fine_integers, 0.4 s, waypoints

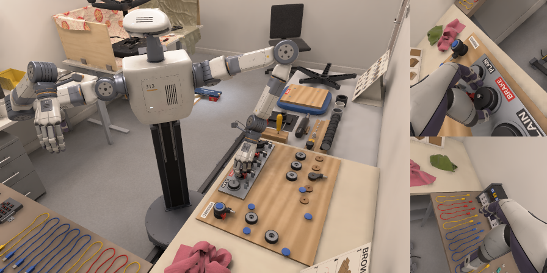R 380 -364 416, 0 0 -100, 100 0 0, 96, tips 15 -12 123, 21 106 124, 4 106 125, -13 107 122, -28 104 102. L 330 289 55, 3 -1 -100, -66 75 -3, 46, tips 15 -16 124, 23 -77 125, 7 -77 125, -10 -41 65, -22 -39 59. Base. Camera 1268 -71 959, -80 17 -58, 25 97 -5
37951,-36435,41636,-22205,-22208,-4,9600,1494,-1202,12307,2111,10564,12424,395,10632,12533,-1254,10667,12163,-2814,10436,10223,33005,28909,5469,-11030,29123,-305,4591,1480,-1613,12432,2339,-7707,12532,653,-7700,12545,-1014,-4053,6489,-2153,-3939,5859,0,0,0

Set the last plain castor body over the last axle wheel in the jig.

37953,-36447,41642,-22213,-22207,7,9600,1492,-1200,12307,2112,10562,12425,393,10631,12533,-1256,10666,12164,-2815,10434,10224,33783,31287,8071,-11918,28816,-200,4787,1498,-1513,12431,2336,-7724,12533,653,-7801,12545,-964,-4045,6586,-2122,-3930,5873,4,-3,-1
